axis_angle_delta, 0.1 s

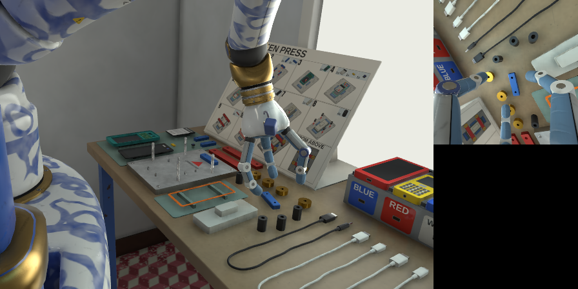R 134 -462 53, -26 -23 -94, 70 63 -34, 78, tips 0 -44 146, 41 23 147, -43 25 146. Base. Camera -441 -117 359, 88 -33 -35, -33 -94 6

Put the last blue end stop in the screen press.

position: -0.2 0.2 0.0; rotation: 0.25 -0.36 -0.90 15.6; gripper: 7.3; thumb: 0.0 0.1 0.0; index: -0.3 -0.1 0.0; middle: 0.4 -0.3 0.0
